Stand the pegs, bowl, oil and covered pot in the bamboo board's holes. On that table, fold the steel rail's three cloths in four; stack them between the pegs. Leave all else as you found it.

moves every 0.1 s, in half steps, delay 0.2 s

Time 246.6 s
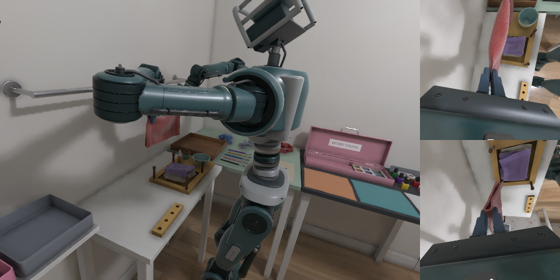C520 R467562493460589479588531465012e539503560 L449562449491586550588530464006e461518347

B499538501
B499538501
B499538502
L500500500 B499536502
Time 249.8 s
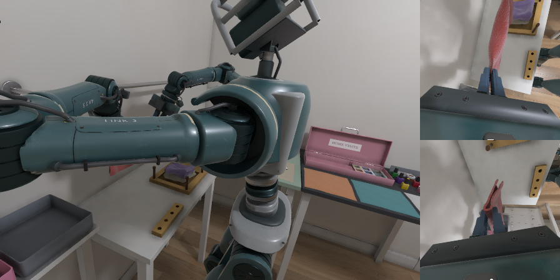C520 R450569450461589479589531466012e522511517 L433569406491586550589530465006e446525304

hold
R492518502 L490518503
R480540506 L480538506
R469562510 L467562511
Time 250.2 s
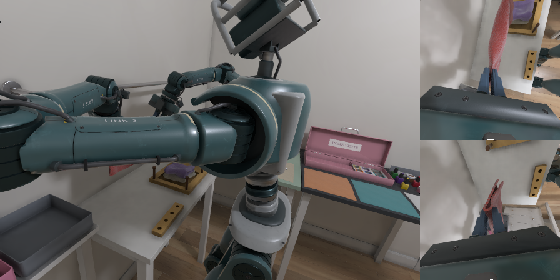C520 R450569450460589479589531466012e522511517 L433570406491586550589530465006e446525304

R463574511500502500500 L461574512
R463580511e469534489 L461580512
R464576512e475532491 L461576512503500501500
R465572512e477536492 L464572512
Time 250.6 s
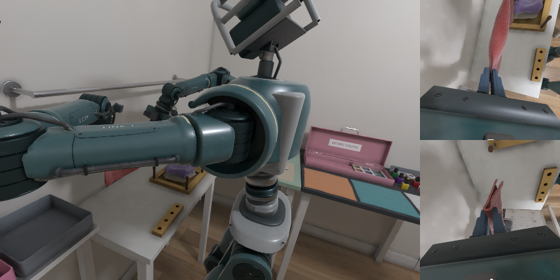C520 R444583452461590479589531465012e517516516 L426583408491586550589530465006e444530306

R469568510498502501500e479536491 L467566511
R470564511e477530487 L470562511
R472560510e480528488 L472560510
R473554510e480532488 L472554510
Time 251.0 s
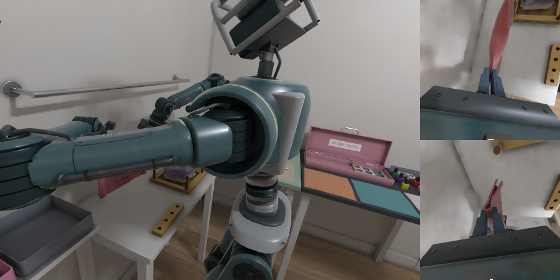C520 R437598454461589479588531465012e512524514 L419598410491586551589530465006e443537310

R476550510 L475552509
R488544507 L487546505
R502540499 L502542499
R519536492 L518534495
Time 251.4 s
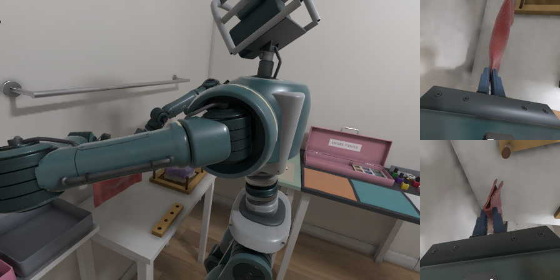C520 R431610456460589479588531465012e508530511 L414610412491586551588530465006e441542315

R530532489 L530532489
R537530485 L535530486
R537530485 L536530483
R535532486 L535530486501502502500
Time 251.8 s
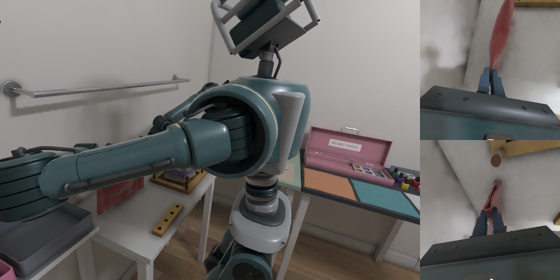C520 R436617455460589479588531465012e508535511 L418617411491586551588531465006e442545315

R532530488501500502500 L534530487
R534530487502500504500 L532532488501500502500
R534530487e508520503 L534532487
R534530487501502502500 L534530487502500504500e510512488
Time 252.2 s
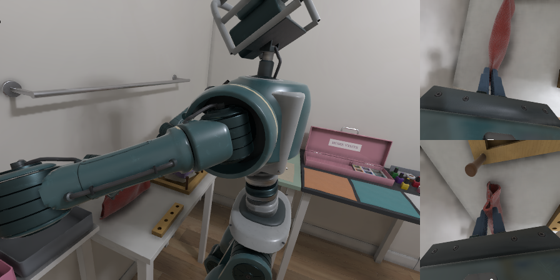C520 R443624452459589479588532465012e510539512 L425623408490585551588532464006e444548311

R532528488501500502500 L531528486
R532528488501500502500 L531528486
R532526488501500502500 L531528486501500502500
R530526489 L530524489502500504500
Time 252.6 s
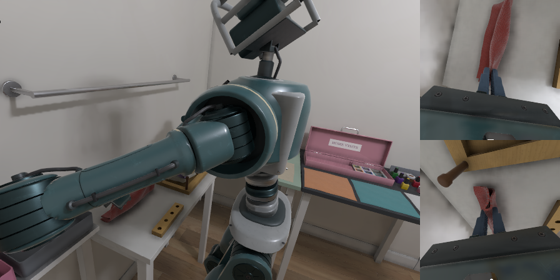C520 R450630449458588480587534465012e512544513 L432630405489585552587533464006e447551309

R528524490502500504500 L528524490
R527524490 L527524490499500503500
R527522490501500502500 L526524489499500503500
R526522489501500502500 L526522489502498504500
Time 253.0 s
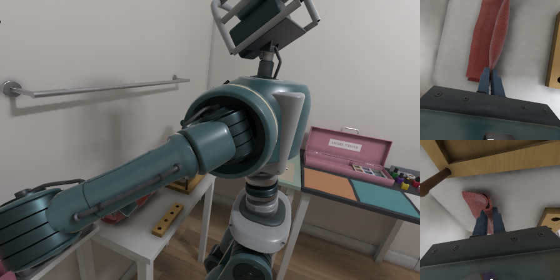C520 R456635446456588481587535465012e515550513 L439635402488584553587535465006e450555306

R526520489 L524520490
R520516491501500502500 L520516491501500502500
R515512494 L515510494
L507506496
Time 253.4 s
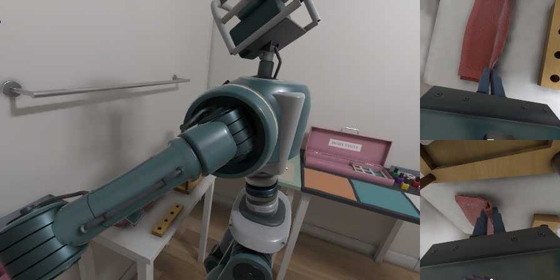C520 R462640444456588481586537465012e517555513 L444640400486583553586537465006e453560304

hold
hold
L500500500
hold
hold
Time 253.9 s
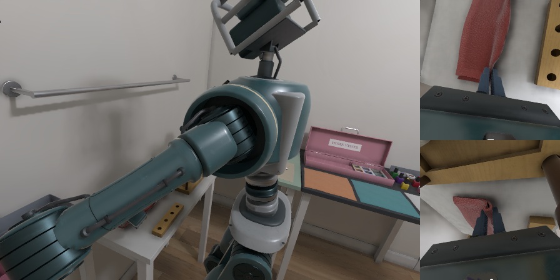C520 R463641443455587481586537466012e518557513 L445641399486584553586537465006e454561303

hold
R502500499500500500532 L500500500500500500539
L502498499
R505498497 L504498500
R508494498497502499500 L508496498499500498500
R512494496496502497500e499492503 L512494496
R513492495497500495500 L512492493498500496500
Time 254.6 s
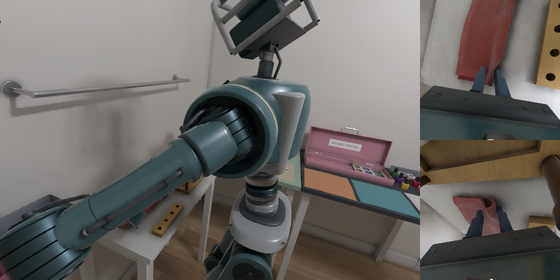C520 R464641443455587481586537466034e519557513 L446640399486584553586537465025e454561303

R514488493498500492500 L514492493496500493500
R517484493497500490500 L515486494495500491500
R515468494495500487500 L513470500490500489500e483474507
R512450493494498485500 L510454502485498488500e474466516
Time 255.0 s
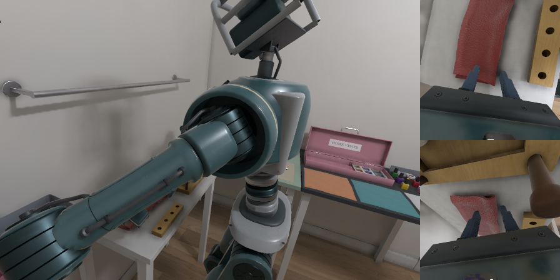C520 R466639442458589480587533464044e518555513 L448639398488585552587534465045e454560302

R507442492493498483500 L509444504482498487500
R507446492496496484500 L508444503480496488500
R505456493502488487500 L503454501483486489500
R505468493510478493500 L496468500485478492500
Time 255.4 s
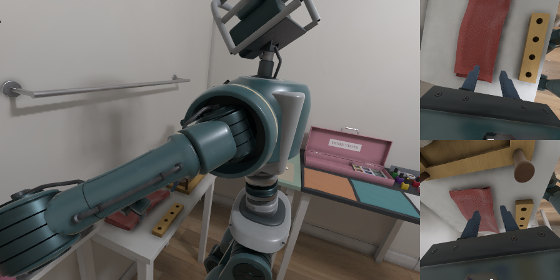C520 R469630441467591476590523464044e517547515 L451630398495590543590523463045e450554304

R503476494515472494500 L489478501485474492500
R502478495516470496500 L483480502487472493500
R502478495516472496500 L480482504487472493500
R502480495513472495500e469462480 L475482504486472494500
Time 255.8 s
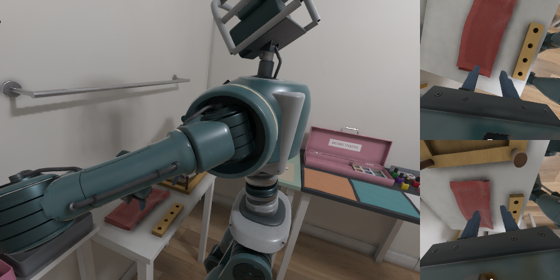C520 R470622439477595478596518477044e512539514 L450622398496595531596513474045e446551309

R501480493513472495500e470468477 L474484507485472492500
R499482494516472496500e470472477 L472486508485472492500
R500484491516472496500e470476477 L470488507487472493500
R500486491515472494500 L472490506487472493500
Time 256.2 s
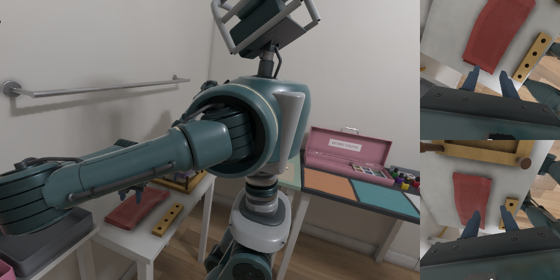C520 R470617438484597484599516499044e506532510 L445619399495598520600506493045e443549315

R497484490513472495500 L472490506486472494500
R497488490513472495500 L474492507486472494500
R497490490514472497500 L478494505486472494500
R496492488514472497500 L481498503487472493500
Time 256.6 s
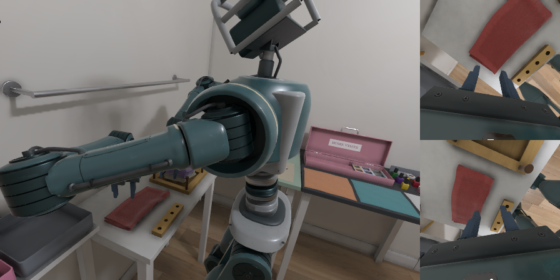C520 R470614436490599492597512521044e500527504 L439616401497600509599502513045e441548322

R495494487516472496500 L481500503492472493500
R493496488515472494500 L484500504497470495500
R494498485513472495500 L486500503499468494500
R492498481511472499500 L486500503499468494500
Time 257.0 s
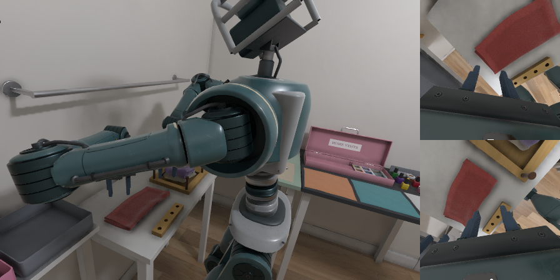C520 R469612434493600501591506542044e494524498 L434616402501600500594499533045e439548328

R487500475509472500500e474490455 L486500503500470496500
R480500467509472500500e473492453 L487500505502470495500e497498504
R476502458508472503500e472500447 L488500502501468493500
R472502451508472503500 L488500502499468494500
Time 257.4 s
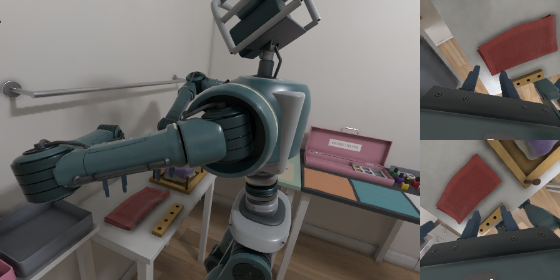C520 R467612430494600508580500560044e489522490 L431616403504600500584496554045e439549329

R468504444507472501500 L488500502500468496500
R465506437507472501500 L488500502502468495500
R461508430505470502500 L487500500501468493500
R457508428505470502500 L489500501499470494500
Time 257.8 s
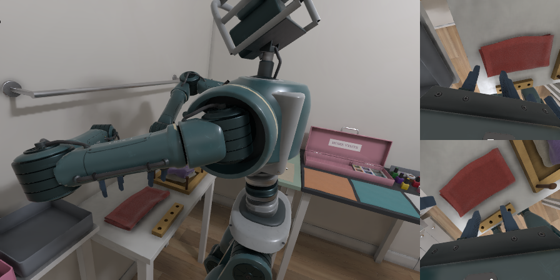C520 R461612420491599513566496575044e483523478 L429616403508600501569493572045e439549329

R456508426508472503500 L491500500499470494500
R456510426508474503500 L491500500500470496500
R464510435505478502500 L491500500500474496500
R472506456503484501500 L496500500501482497500
